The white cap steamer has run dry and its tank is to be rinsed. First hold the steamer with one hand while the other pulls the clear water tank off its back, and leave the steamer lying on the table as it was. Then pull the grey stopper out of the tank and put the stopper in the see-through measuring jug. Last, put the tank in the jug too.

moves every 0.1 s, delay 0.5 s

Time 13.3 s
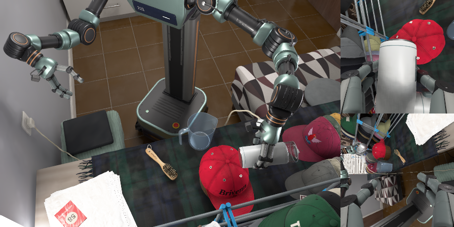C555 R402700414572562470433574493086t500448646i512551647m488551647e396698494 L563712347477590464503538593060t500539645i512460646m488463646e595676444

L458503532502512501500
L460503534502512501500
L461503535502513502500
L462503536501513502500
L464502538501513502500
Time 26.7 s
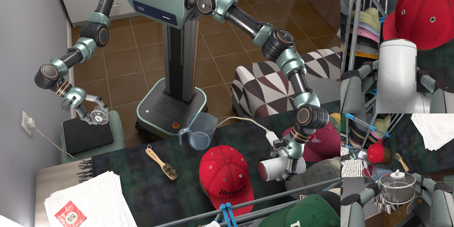C555 R426719395573562471433574490060t500462645i512539646m488539647e411696486 L589738345469587463478532592060t500539645i512461646m488464646e596681446

L493521502501500500500
L495513500
L497508501
L498504502
L499500502501500499500
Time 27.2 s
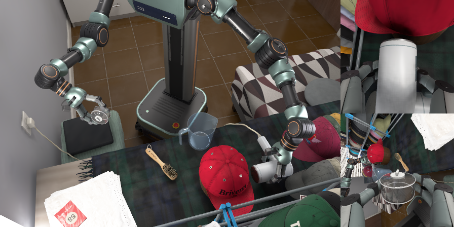C555 R426719395573562471433574490060t500462645i512539646m488539647e411696486 L588762352465588467475525594060t500539645i512461646m488464646e592693448

hold
hold
hold
L500497503
hold
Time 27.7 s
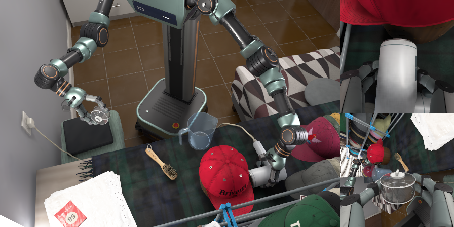C555 R426719395573562471433574490060t500462645i512539646m488539647e411696486 L585772351465588468476525594060t500539645i512460646m488464646e586699445

hold
L500499502500500501500t500464489i500529494m500528491
Lt500486498i500511499m500511498
Lt500501500i500499500m500499500
Lt500502500i500498500m500498500
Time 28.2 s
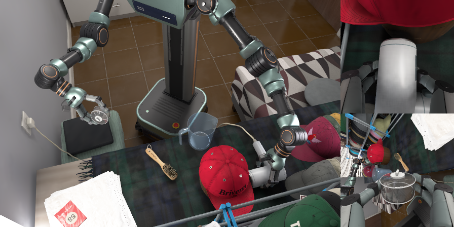C555 R426719395573562471433574490060t500462645i512539646m488539647e411696486 L585772351465588469476524594060t500539645i512460646m488464646e585699445

Lt500503500i500497500m500498500
Lt500503500i500497500m500497500
Lt500510500i500491500m500488500
Lt500508500i500493500m500490500
hold
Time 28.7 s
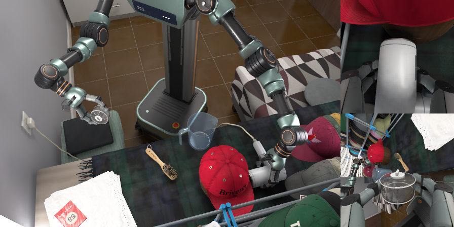C555 R426719395573562471433574490060t500462645i512539646m488539647e411696486 L585772351464588468476524594064t500541645i512459646m488462646e584699444

Lt500502500i500499500
hold
hold
hold
L500494502
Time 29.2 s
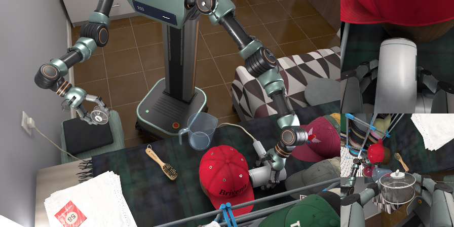C555 R426719395573562471433574490060t500462645i512539646m488539647e411696486 L585772351464588469476524594081t500550645i512451646m488452646e584699444

L501489503
L503481504
L504473505
L504470506
L504471506
L503478505
L501484504
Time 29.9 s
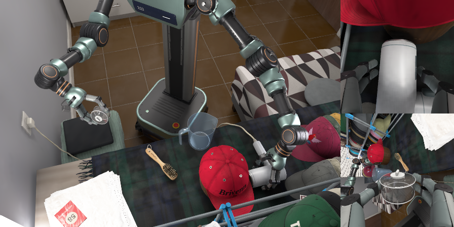C555 R426719395573562471433574490060t500462645i512539646m488539647e411696486 L585770352465588469476524594083t500551645i512450646m488451646e586698445

L500491503
hold
hold
hold
R500499502
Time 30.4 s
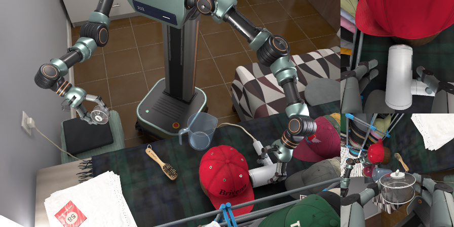C555 R426718395573562471433574490060t500462645i512539646m488539647e411696486 L588757354465588469476524594083t500551645i512450646m488451646e595688449

L499498503
hold
L499498503
hold
hold
hold
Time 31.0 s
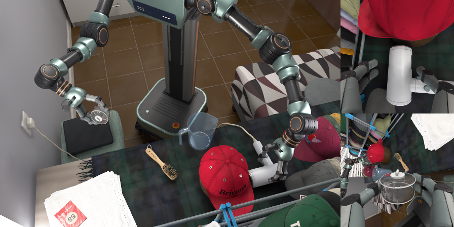C555 R426719395573562471433574490060t500462645i512539646m488539647e411696486 L588755354464588469476524594083t500551645i512450646m488451646e596686449

Lt500501501i500499501m500499501
Lt500507502i500493501m500493501
Lt500515503i500485502m500485502
Lt500517501i500482500m500480500
Lt500515499i500482499m500482499
Lt500511498
hold
Li500499500
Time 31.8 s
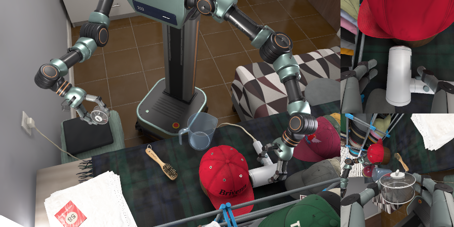C555 R426719395573562471433574490060t500462645i512539646m488539647e411696486 L588755354464588469476524594091t500555646i512447647m488447647e596686450

hold
R500498501 L500496501500499500500t500492500i500508500m500508500
R500497500498500502500 L501492499t500488500i500512500m500512500
R499495498496499504500t500542485m500463489 L501485496499498500500t500489500i500511500m500512500
R499494496494498505500 L500477492498496500500t500491499i500510499m500511499
